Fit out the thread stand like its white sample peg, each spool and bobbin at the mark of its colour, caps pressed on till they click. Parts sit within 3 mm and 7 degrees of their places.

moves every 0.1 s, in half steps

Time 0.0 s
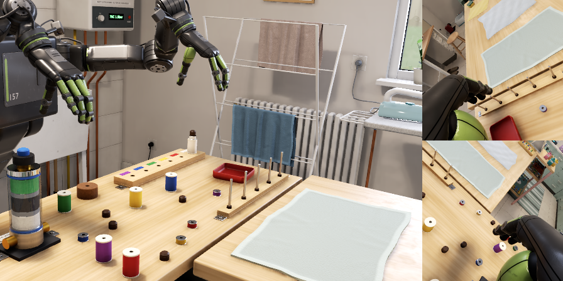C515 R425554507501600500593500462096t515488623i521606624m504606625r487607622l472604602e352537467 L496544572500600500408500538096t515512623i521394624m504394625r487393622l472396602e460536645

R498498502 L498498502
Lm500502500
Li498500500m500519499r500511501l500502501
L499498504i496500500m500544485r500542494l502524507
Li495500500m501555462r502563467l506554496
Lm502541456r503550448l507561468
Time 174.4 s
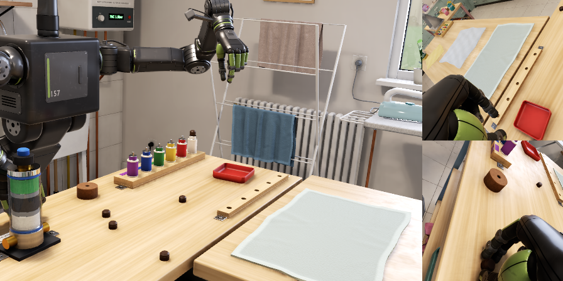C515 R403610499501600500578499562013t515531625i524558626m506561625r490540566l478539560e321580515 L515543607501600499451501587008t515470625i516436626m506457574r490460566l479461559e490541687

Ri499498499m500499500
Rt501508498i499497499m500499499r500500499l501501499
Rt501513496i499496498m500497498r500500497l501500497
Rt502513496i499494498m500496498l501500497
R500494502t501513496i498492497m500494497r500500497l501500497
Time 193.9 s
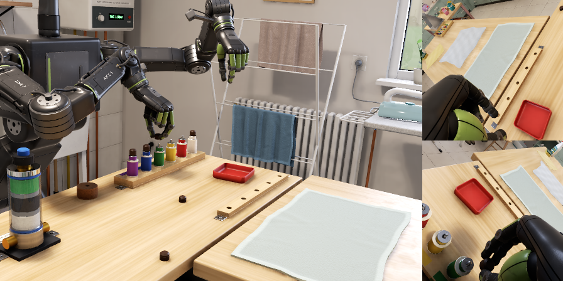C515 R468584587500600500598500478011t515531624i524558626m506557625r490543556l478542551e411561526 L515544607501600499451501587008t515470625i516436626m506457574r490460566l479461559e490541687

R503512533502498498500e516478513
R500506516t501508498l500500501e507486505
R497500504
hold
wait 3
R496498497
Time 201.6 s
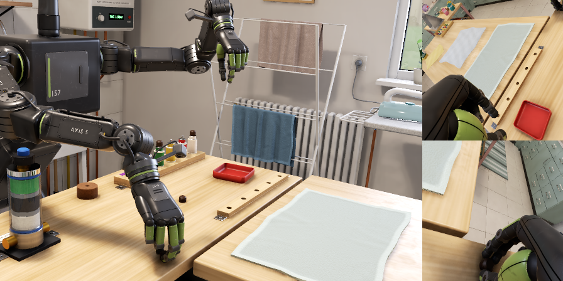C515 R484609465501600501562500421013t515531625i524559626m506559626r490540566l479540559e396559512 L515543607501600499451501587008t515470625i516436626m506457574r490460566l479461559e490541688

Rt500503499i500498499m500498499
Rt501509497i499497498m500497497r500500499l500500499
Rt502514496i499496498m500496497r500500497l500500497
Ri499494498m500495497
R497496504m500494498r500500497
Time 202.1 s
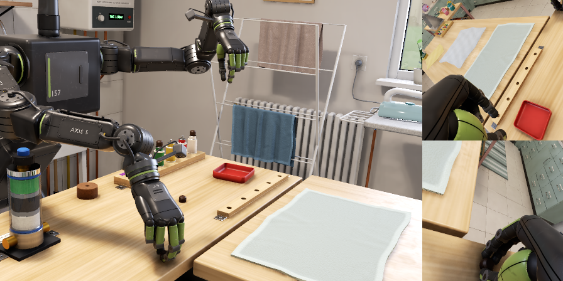C515 R484609465501600501562500421011t515532624i524559626m506559625r490540563l479540557e396559512 L515543607501600499451501587008t515470625i516436626m506457574r490460566l479461559e490541688

R497482508500496500500r500500497l501501498
R496468514500494500500l501501498
R497460536500490498500t501512496r500500497l500501498
R495460560500488498500
R492460578500488500500r500501497l500500498
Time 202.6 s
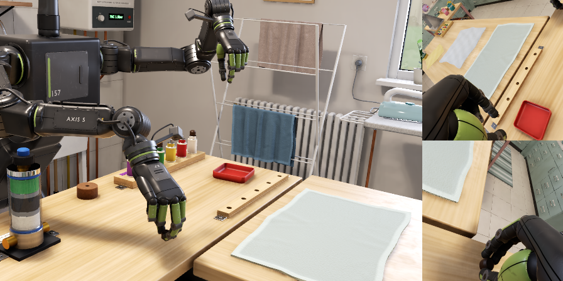C515 R484601475502600500568499427011t516533624i524559626m507559626r491540559l479541554e391557509 L515543607501600499451501587008t515470625i516436626m506457574r490460566l479461559e490541688

R492462590502486500500
R494466596502486500500m499494497l500501498e487488490
R491470598502488502500r499501499
R491472600500488502500
R493474600500486500500
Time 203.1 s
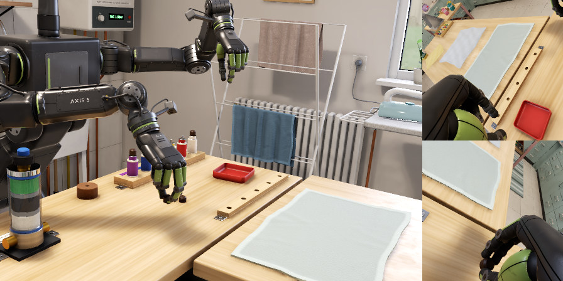C515 R482593501501600500576499435011t516533624i524559626m506558625r490541557l478542552e386555506 L515543607501600499451501587008t515470625i516436626m506457574r490460566l479461559e490541687

R493474600502486500500r500501499l500500499
R493476600502486500500
R493476600502486500500
R493478600502488500500e526490512
R491480600500488500500
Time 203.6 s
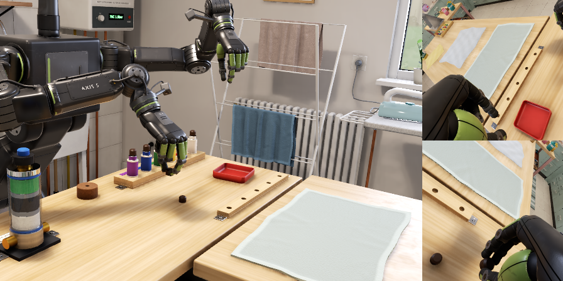C515 R480587528501600501584499445011t516533624i524559626m506558625r490542556l478542551e390554507 L515543607501600499451501587008t515470625i516436626m506457574r490460566l479461559e490541687

R491482602500486500500
R491482600500486502500
R491482600502486502500
R491484600502488500500
R491486600500488500500e546490533
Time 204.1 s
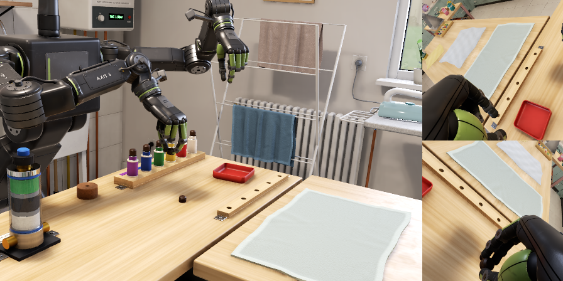C515 R479583556501600501590500456011t516533624i524559626m506558625r490542556l478542551e400553513 L515543607501600499451501587008t515470625i516436626m506457574r490460566l479461559e490541687

R491486602500486500500e545490535
R491486602500486500500t500511497i498493497m500495498r500501500e548492542
R491490600500488500500e549496548
R491492600502488500500t500509497i499494498m500496498e549494552
R491496598502486500500t500508498i499495499e543494549
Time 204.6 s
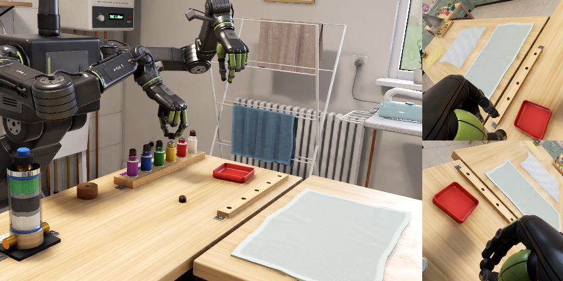C515 R477581584500600501595500468011t515532624i524558625m506559625r490543556l478542551e413551525 L515544607501600499451501587008t515470625i516436626m506457574r490460566l479461559e490540688

R490500594500486500500
R492502582500486500500
R492508566500488500500m500497499
R493516545502490500500
R494518527502492500500
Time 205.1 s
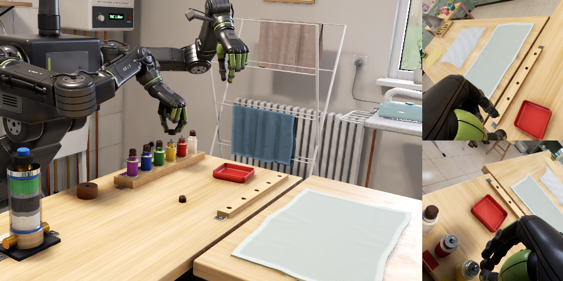C515 R476583601500600501598500478012t515532624i524558626m506559625r490543556l478542551e422551537 L515543607501600499451501587008t515470625i516436626m506457574r490460566l479461559e490540687

R496512512
hold
R498498500500500498500
hold
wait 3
R496498497
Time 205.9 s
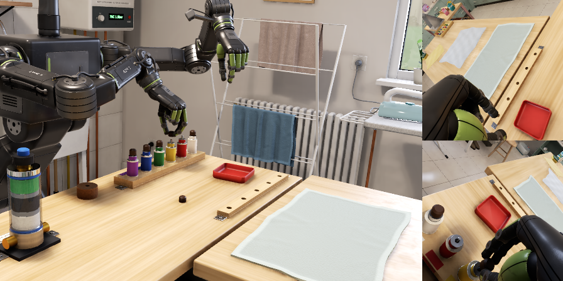C515 R476585603500600501598500480012t515532624i524558626m506559626r490543556l478542551e422552538 L515543607501600499451501587008t515470625i516436626m506457574r490460566l479461559e490540687

R495498495
hold
hold
hold
R498500500
R500504500
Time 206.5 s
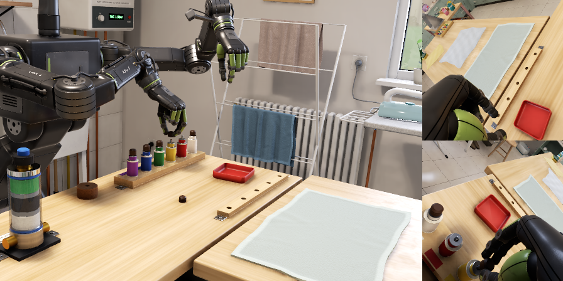C515 R475585602500600501598500479012t515532624i524558626m506559626r490543556l478542551e422553537 L515543607501600499451501587008t515470625i516436626m506457574r490460566l479461559e490540687

R500508502
R498510502
R496510499t502509498i499495498
R496508499
R498508500
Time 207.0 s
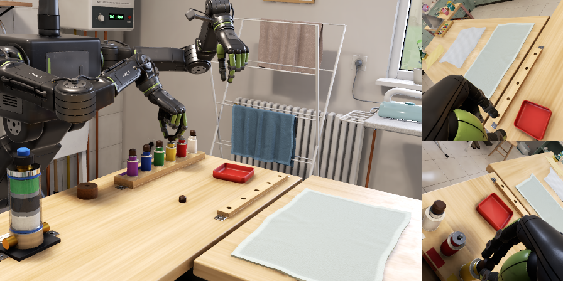C515 R476588602500600501598500480012t515532624i524558626m506559626r490543556l478542551e422554537 L515543607501600499451501587008t515470625i516436626m506457574r490460566l479461559e490540687

R498506500
hold
hold
hold
Rt500504499i499497499m500498499
R498496498t499500500i500499500m500499500
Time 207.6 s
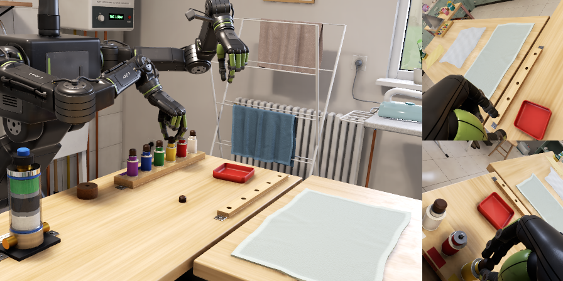C515 R476589602500600501598500480012t515531625i524559626m506559626r490543556l478542551e421555537 L515543607501600499451501587008t515470625i516436626m506457574r490460566l479461559e490540687

Rt500498500i500502500m500502500
R496496499t500496500i500504500m500505500
R496496499t501490500i500512500m500512500r500499502l500499501
R498492500t500489500i500514500m500514500r500500504l501497503
R498482500t500493500m500510500r500499504l500499504
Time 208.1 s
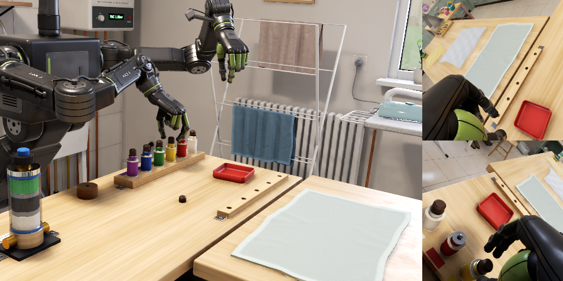C515 R476588602500600501598500479036t515521625i524572626m506572626r490542559l478540553e422555537 L515543607501600499451501587008t515470625i516436626m506457574r490460566l479461559e490540687

R498470498i500504500r500497504l500499503
R500456484500498500500m500501500r500498504l500501504
R503446466r500498504l501499504
R509444443500496500500r500500502l501499504
R513448427500494500500r500500502e471468453
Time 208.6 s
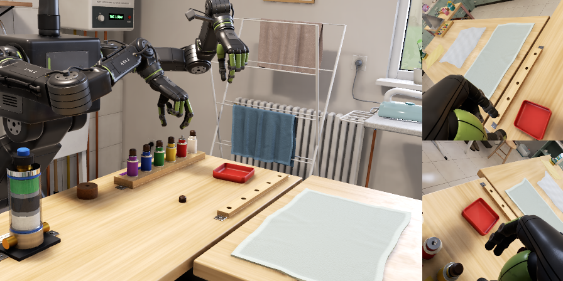C515 R477577595500600501598500481039t515520625i524574626m506574626r490540564l479539558e419549533 L515543607501600499451501587008t515470625i516436626m506457574r490460566l479461559e490540687

R515466415500494500500e463482448
R516488409500494500500r500500502
R514512407500496500500
R513526411500496500500
R515540415500494500500
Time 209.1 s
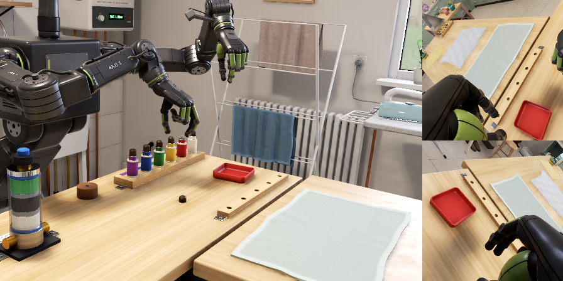C515 R482577569500600501599500487039t515520625i524574626m506574626r490540566l479539559e408550519 L515543607501600499451501587008t515470625i516436626m506457574r490460566l479461559e490541687

R515546417500494498500
R512554421498494498500
R511556425498494500500
R511556429500494500500e468522483
R510554433
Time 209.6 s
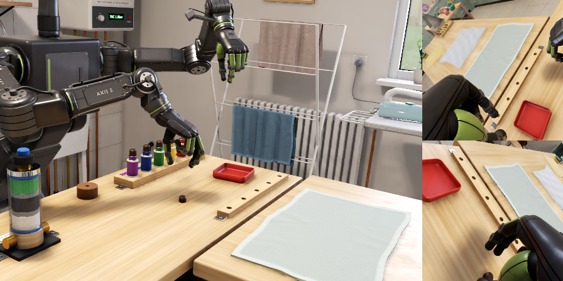C515 R486592548500600501600500493039t515520625i524574626m506574626r490540566l479539559e397558512 L515543607501600499451501587008t515470625i516436626m506457574r490460566l479461559e490541687

R509548443500496498500
R505542452500494500500
R503530464
R502520474498498498500
R500508488
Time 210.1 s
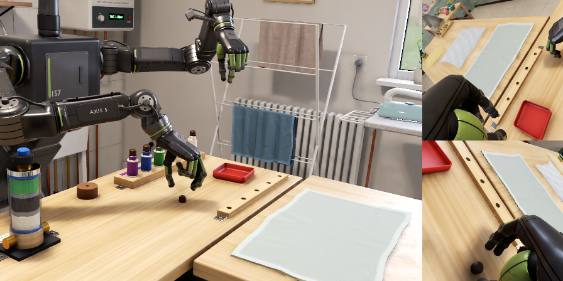C515 R488601538501600501600500496039t515520625i524574626m506574626r490540566l479539559e393562511 L515543607501600499451501587008t515470625i516436626m506457574r490460566l479461559e490541687

hold
R498498500500500500500
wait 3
R498496502
R499496504
R499496504
R498496502
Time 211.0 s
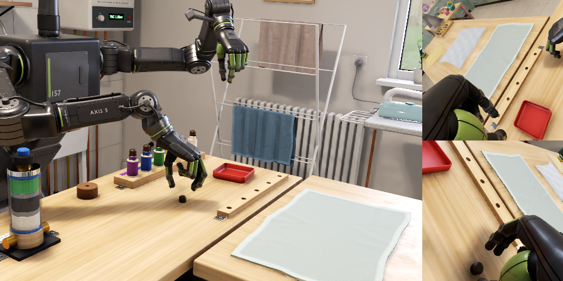C515 R489601538501600500600499496039t515520625i524574626m506574626r490540566l479539559e393562511 L515543607501600499451501587008t515470625i516436626m506457574r490460566l479461559e490541687

hold
hold
hold
R498512500t500506500i500493500m500494500
R498526500
R496532499t500506500i500493500m500494500
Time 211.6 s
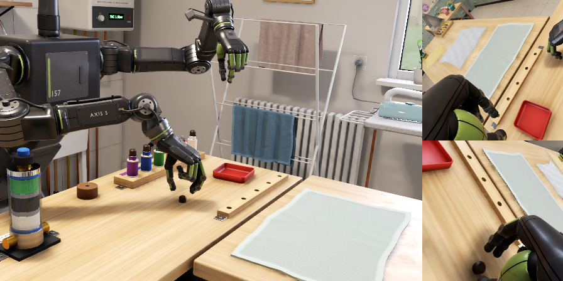C515 R489604538501600500600499496030t515524625i524568626m506570626r490540566l479539559e393564511 L515543607501600499451501587008t515470625i516436626m506457574r490460566l479461559e490541687

R496528499t500506500i500493500m500494500
R496520499t500505500i500493500m500494500
R498512500t500505500i500493500m500494500
Rt500505499i500493499m500494499
R498500502t500506499i500493499m500494499
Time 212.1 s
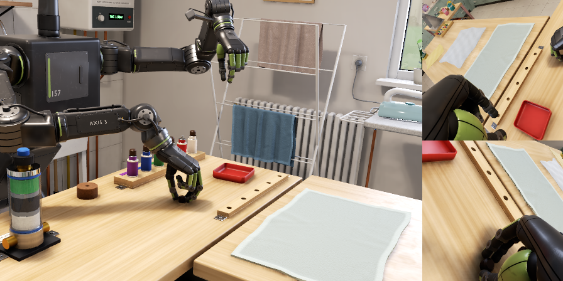C515 R489609538501600500600499496014t515531625i524559626m506561626r490540566l479539559e392566512 L515543607501600499451501587008t515470625i516436626m506457574r490460566l479461559e490541687

Rt500501500i500498500m500495500
Rt500504499i499498499m500499499
Rt501509497i499497498m500498498r500501498l500501499
Rt501512496i499495498m500497498r500500497l501500497
Rl501500497
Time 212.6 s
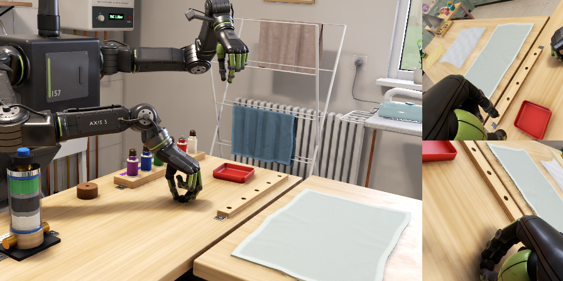C515 R489609538501600500600499496011t515532624i524558625m506560625r490540565l479539558e392566512 L515543607501600499451501587008t515470625i516436626m506457574r490460566l479461559e490541687

R498496502i499494498m500495498r500500497l501500497
R497484508500498500500t501509498i498493498r500500497l500500497
R498470516500496500500r500500497
R495458532500496500500
R494450550500496500500t501511497i499494498r500500497l500501498
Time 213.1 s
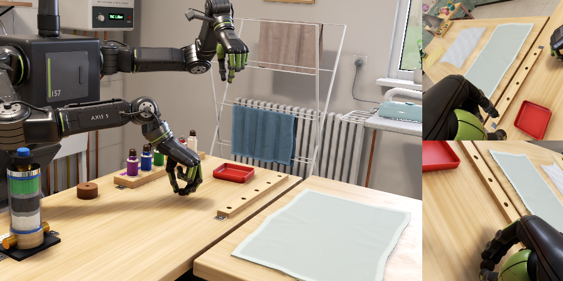C515 R488605541500600501600500498011t515532624i524557626m506559625r491540561l479539554e394564512 L515543607501600499451501587008t515470625i516436626m506457574r490460566l479461559e490541687

R494442564500494500500e525472508
R493440576l500501498
R492442582500496500500t502512497r499501498
R491448586502494500500l500501499
R493452588502494500500
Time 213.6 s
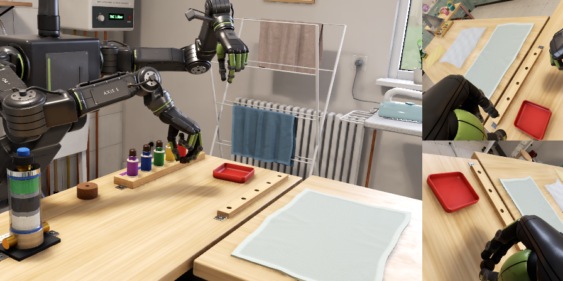C515 R487589562501600501600499503011t515532624i524557626m506560625r490540557l479541552e402558516 L515543607501600499451501587008t515470625i516436626m506457574r490460566l479461559e490541687

R490456590500494500500r500502499l500501499
R490462592
R490468594500496500500e546476543
R490476596500494500500e545476547
R490484596500494500500
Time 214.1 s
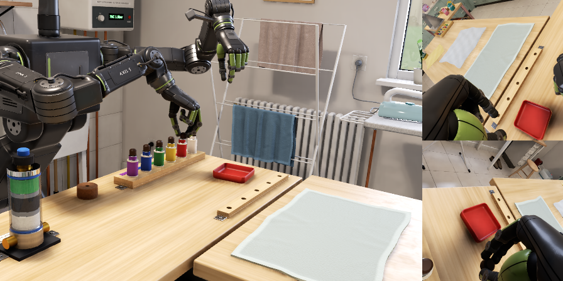C515 R485580588500600500600500508011t515532624i524557626m506560625r490542556l478542551e415552527 L515543607501600499451501587008t515470625i516436626m506457574r490460566l479461559e490541687

R490496594502494500500
R490502590
R490512577500496500500
R492516564500494498500
R493518544500494498500e514492526
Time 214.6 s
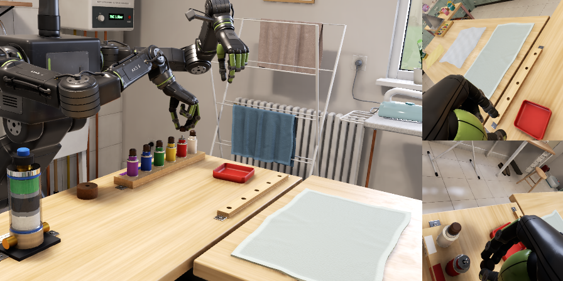C515 R484583611500600501599500513011t515532624i524557626m506560625r490542556l478542551e424552541 L515543607501600499451501587008t515470625i516436626m506457574r490460566l479461559e490541687

R494516529e510478516
R496508514e505482507
Re502494502
R498496500
hold
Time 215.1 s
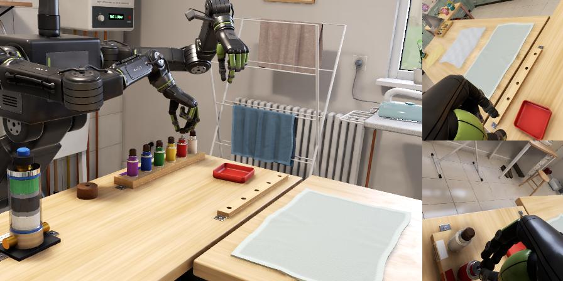C515 R483585615500600501599500514011t515532624i524557626m506560625r490542556l478542551e425549542 L515543607501600499451501587008t515470625i516436626m506457574r490460566l479461559e490540687

hold
hold
R496498497
R497500495
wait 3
R496500501
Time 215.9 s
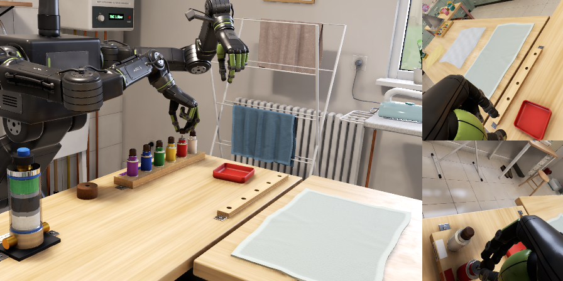C515 R483585614500600501599500514011t515532624i524557626m506560625r490542556l478542551e425549542 L515543607501600499451501587008t515470625i516436626m506457574r490460566l479461559e490540687

R495504503
R497508504e502494502
R498508502e502492502
R498508500e500496500
R496510497e500498500
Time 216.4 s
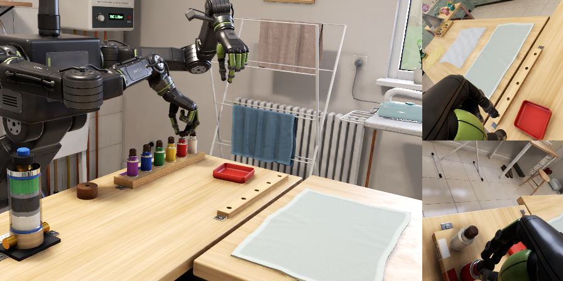C515 R483588615500600501599500514011t515532624i524557626m506560625r490542556l478542551e425548542 L515543607501600499451501587008t515470625i516436626m506457574r490460566l479461559e490540687

R496510497e500500500
R498506500e500500500
Re500498500
hold
hold
hold
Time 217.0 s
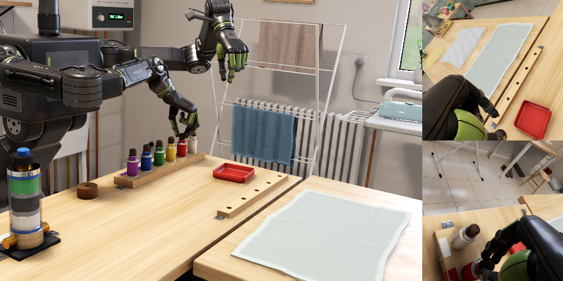C515 R483589615500600501599500514011t515532624i524557626m506560625r490542556l478542551e425548542 L515543607501600499451501587008t515470625i516436626m506457574r490460566l479461559e490540687

hold
R496498499t501506498i499497499m500498499
R496496499t499500500i500499500m500499500e500482498
R498496498t500498500i500502500m500502500e500474498
R498494498t500496500i500504500m500504500e500480498
Rt500491500i500514500m500511500r500499502l500499501
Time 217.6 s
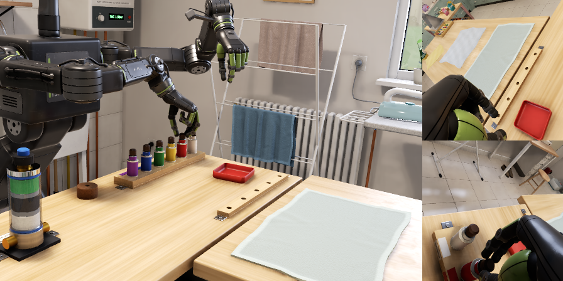C515 R483589615500600501599500514016t515530625i524559626m506562625r490542556l478542551e425544541 L515543607501600499451501587008t515470625i516436626m506457574r490460566l479461559e490541687

R498496500m500509500r500497503l501497503
R498488500t500496500i499508500m500505500r500499506l501498505
R496476501i499501500r500500504
R496464501r500499503l500500502e500466502
R496458499t500501500r500500502l500500503e498450502
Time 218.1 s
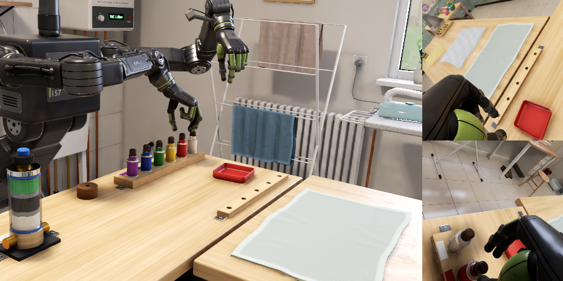C515 R483583615500600501599500514032t515523625i523570626m506570625r490540562l479539556e425540542 L515543607501600499451501587008t515470625i516436626m506457574r490460566l479461559e490541687

R498468498r500500502e498464502
R498482498r500500502l500500503
Rr500500502
Rr500500502
hold
hold
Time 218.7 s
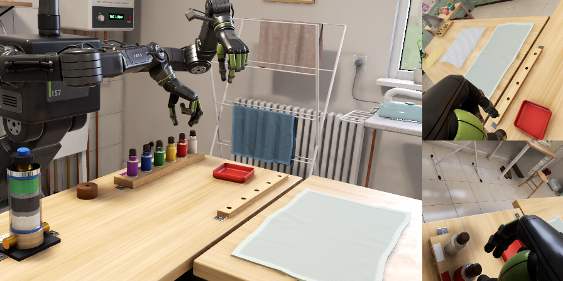C515 R483580615500600501599500514031t515524625i523570626m506570625r490540566l478539559e424535542 L515544607501600499451501587008t515470625i516436626m506457574r490460566l479461559e490540687

B498503500
B491512500
B481524500
B472535500
B466541500
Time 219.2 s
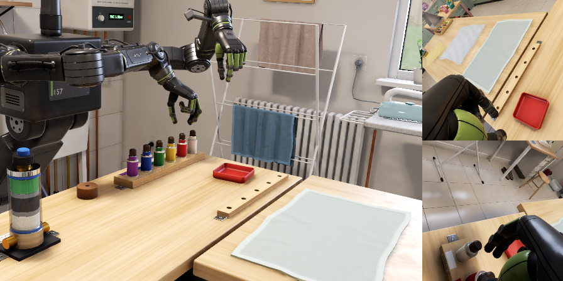C515 R482580625500600501599500514031t515524625i523570626m506570625r490540566l478539559e423535553 L513544617501600500451500587008t515470625i516436626m506457574r490460566l479461559e489540699

B464543500
B467541501
B473534500
B481524500
B491511500
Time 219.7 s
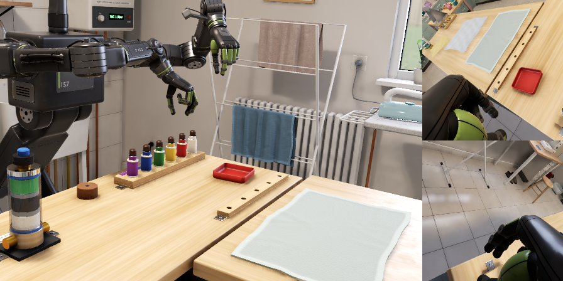C515 R479580652500600500599500514031t515524625i523570626m506570625r490540566l478539559e420535578 L511543645501600499451502587008t515470625i516436626m506457574r490460566l479461559e486540724

R497498491
hold
hold
hold
hold
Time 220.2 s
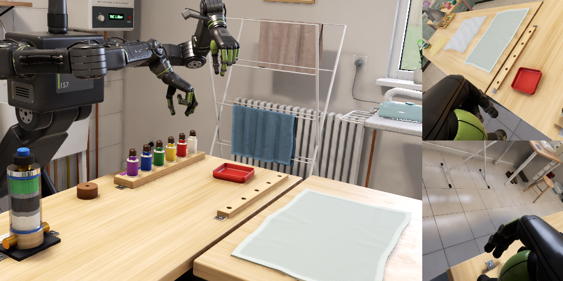C515 R479580652500600501599500514031t515524625i523570626m506570625r490540566l478539559e420535579 L511544644501600500451501587008t515470625i516436626m506457574r490460566l479461559e485540725

hold
hold
hold
hold
hold
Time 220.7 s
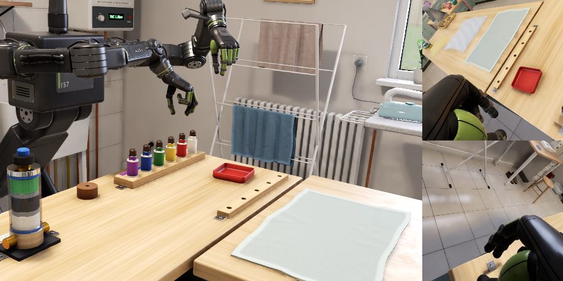C515 R479580653500600501599500514031t515524625i523570626m506570625r490540566l478539559e420535579 L510543645501600499451501587008t515470625i516436626m506457574r490460566l479461559e485540725

Rt508503500i501507500m500502501
Rt533518496i502526499m500517504r500498508l501500503
Rt549538482i503555487m500540502r497516541l499501519
Rt543555466i502560475m499569484r493563552l491529543
Rt513560456i501543475m498563474r493596526l480572530
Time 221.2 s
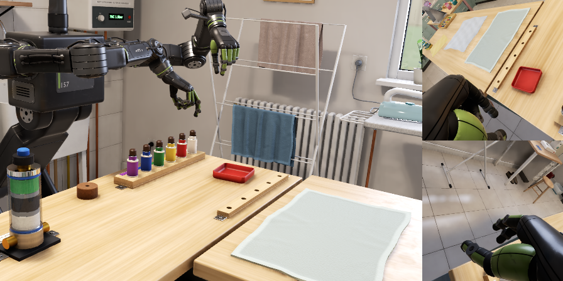C515 R479580653500600501599500514044t566558609i526622615m506613627r487556609l478542583e420535579 L510543645501600499451501587008t515470625i516436626m506457574r490460566l479461559e485540725

Rt490546465i500520483r496583495l483577506
Rt488523481i500508492r499542482l488550486
Rt491508494i500503496m500505495l499518488
Rt495502500r499508492l500506494
R500496490499506496500l500505495
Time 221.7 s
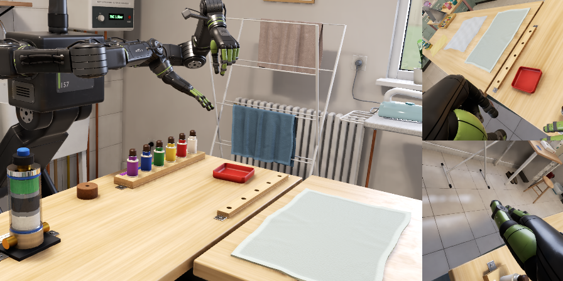C515 R479580653500600501599500514029t557603574i527642599m505653602r483640602l461620588e420535579 L510543645501600499451501587008t515470625i516436626m506457574r490460566l479461559e485540725

R505496479497512491500i500499500
R511500465498520488500i500499500
R515506456496526483500i500503496
R518516446494528483500
R521526439496528483500
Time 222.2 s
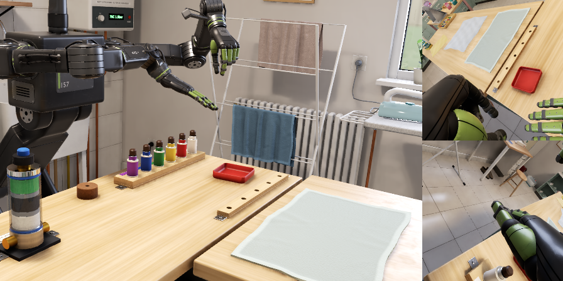C515 R483582643512599496599488495028t555604575i526640602m505654602r482645598l460623585e418535576 L510543645501600499451501587008t515470625i516436626m506457574r490460566l479461559e485540725

R524536433497528481500
R524542433495528481500e494522487
R524544435495528481500
R524544437495528481500
R523544441494528483500
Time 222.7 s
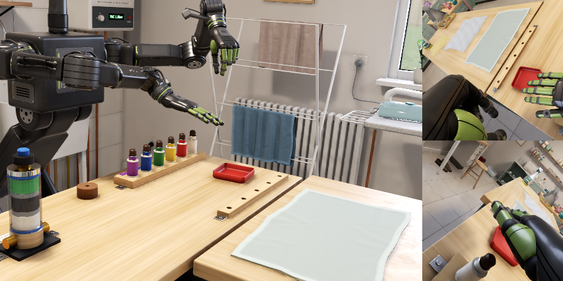C515 R491593624527596487591471470028t555604575i526640601m505654602r482645598l460623585e417543572 L510543645501600499451501587008t515470625i516436626m506457574r490460566l479461559e485541725

R521544444494528483500
R517538454495528481500
R514530462497528481500
R511522469496524483500
R508516477496518487500e507516517
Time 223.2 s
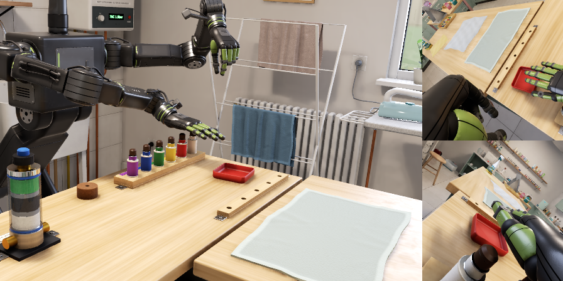C515 R497603612537590476574456449028t555604575i526640601m505654602r482645598l460623585e417553575 L511543645501600499451501587008t515470625i516436626m506457574r490460566l479461559e485541725

R504510486497510493500
hold
hold
hold
R496506499
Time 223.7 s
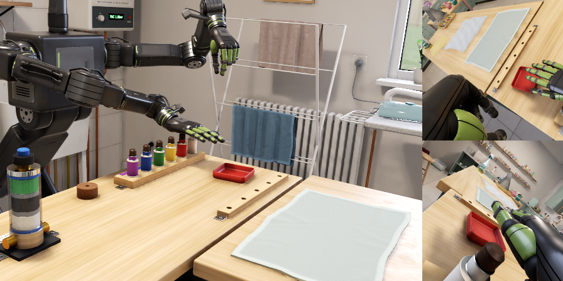C515 R498605610538588473571453447028t555604575i526640601m505654602r482645598l460623585e418554576 L510543645501600499451501587008t515470625i516436626m506457574r490460566l479461559e485540725

R494518499502502500500
R496526499
R498526500
R498522500
R496528499
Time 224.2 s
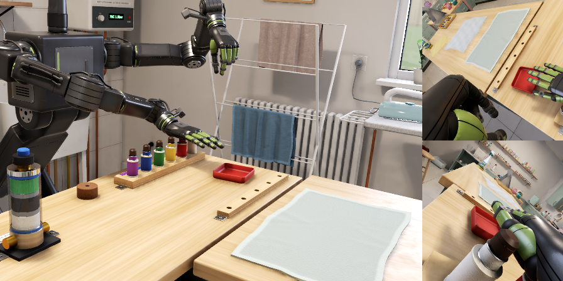C515 R498609610537589473570454446028t555604575i526640601m505654602r482645598l460623585e418557577 L510543645501600499451501587008t515470625i516436626m506457574r490460566l479461559e485540725

R496526499
R496524497498500498500
hold
R496524497
hold
R496520497
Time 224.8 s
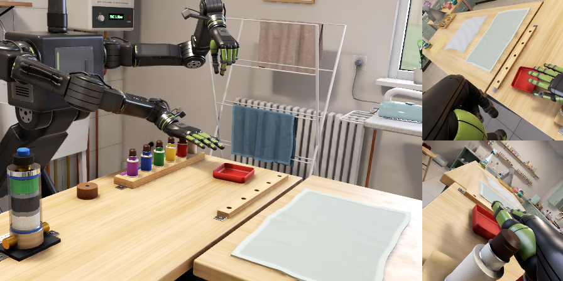C515 R498609610536590474571456446028t555604575i526640601m505654602r482645598l460623585e418557577 L510543645501600499451501587008t515470625i516436626m506457574r490460566l479461559e485541725

R496508497
R496494497e500494498
R496476497e502484498
R494462497e499482494
R488460486e493480483
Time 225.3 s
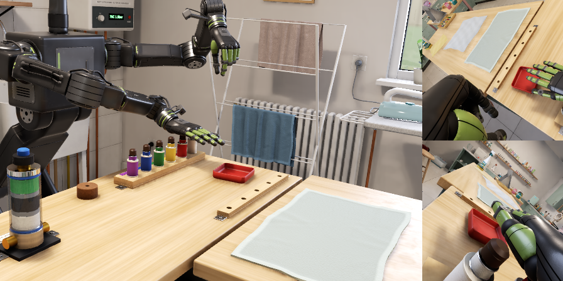C515 R498606610536589473571455446028t555604575i526640601m505654602r482645598l460623585e418554576 L511544645501600499451501587008t515470625i516436626m506457574r490460566l479461559e485540725

R480470473e486482472
R474484460e478484460
R469496453
R472506457
R477516466
